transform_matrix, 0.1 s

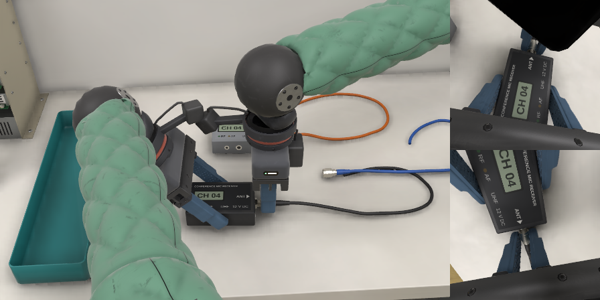R 818 189 25, 1 -1 -100, 66 -75 2, 14. L 873 236 20, -50 -44 -74, -66 75 0, 65. Camera 471 629 598, 53 -54 -65, -73 -68 -3
right matrix: 0.750 0.662 0.009 0.818 0.662 -0.750 -0.012 0.189 -0.002 0.015 -1.000 0.025; gripper: 0.014
left matrix: -0.558 -0.663 -0.499 0.873 -0.492 0.749 -0.444 0.236 0.668 -0.003 -0.744 0.020; gripper: 0.065

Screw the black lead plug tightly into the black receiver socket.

right matrix: 0.755 0.605 -0.253 0.821 0.655 -0.698 0.290 0.187 -0.001 -0.384 -0.923 0.023; gripper: 0.000
left matrix: -0.562 -0.654 -0.506 0.873 -0.486 0.756 -0.438 0.237 0.670 0.000 -0.743 0.020; gripper: 0.056
